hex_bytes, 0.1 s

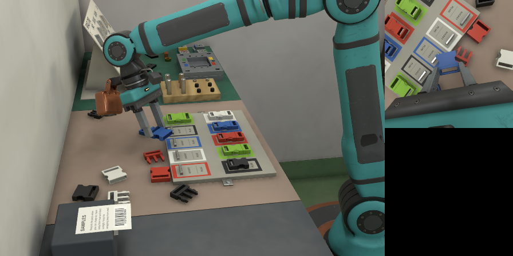R -104 550 1038, 33 92 -21, -53 -1 -85, 46. Camera 614, 0 47 88, 100 1 0

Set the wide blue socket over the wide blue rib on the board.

86C7BA82B8BA7ED65CA92
